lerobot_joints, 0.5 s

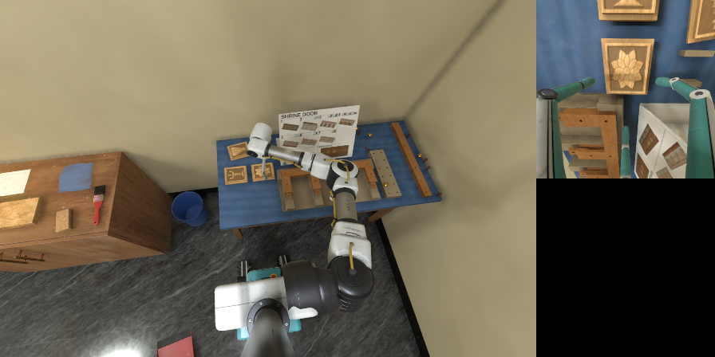R joints 69 23 -85 85 68 -93 91, 617 -103 83, -2 -15 -99, 87 -49 6, 129, tips 0 -71 199, 61 35 199, -61 35 200. Torso joints 452. Base. Camera 43 -13 1156, 43 -6 -90, -13 -99 0
{"j1.pos": 69.3, "j2.pos": 23.0, "j3.pos": -85.3, "j4.pos": 84.6, "j5.pos": 67.7, "j6.pos": -92.6, "j7.pos": 91.3, "grip.pos": 74, "thumb_x.pos": 0.0, "thumb_y.pos": -71.3, "thumb_z.pos": 199.3, "index_x.pos": 61.1, "index_y.pos": 35.2, "index_z.pos": 199.4, "middle_x.pos": -61.4, "middle_y.pos": 35.2, "middle_z.pos": 199.7, "t1.pos": 452.2, "forward.pos": 0.0, "left.pos": 0.0, "turn_left.pos": 0.0}

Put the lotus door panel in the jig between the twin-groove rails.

{"j1.pos": 68.4, "j2.pos": 22.0, "j3.pos": -86.1, "j4.pos": 83.2, "j5.pos": 66.0, "j6.pos": -91.1, "j7.pos": 92.3, "grip.pos": 74, "thumb_x.pos": 0.0, "thumb_y.pos": -71.6, "thumb_z.pos": 199.2, "index_x.pos": 61.5, "index_y.pos": 35.3, "index_z.pos": 199.4, "middle_x.pos": -61.7, "middle_y.pos": 35.3, "middle_z.pos": 199.7, "t1.pos": 452.2, "forward.pos": 0.0, "left.pos": -0.1, "turn_left.pos": 0.0}
